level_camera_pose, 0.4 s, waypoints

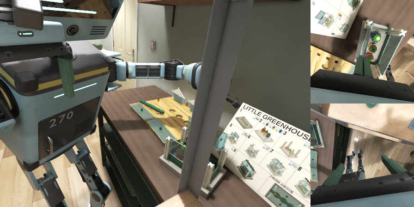R -189 134 251, 0 100 0, -50 0 -86, 110. L 248 391 604, 0 100 0, -70 0 -71, 2. Base. Camera 600, 3 44 90, 100 -7 0
R453534313500600500450500414110 L562598401500600500430500429002 B500500500

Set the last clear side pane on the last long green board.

R453533313 L562602401500600500430500429000
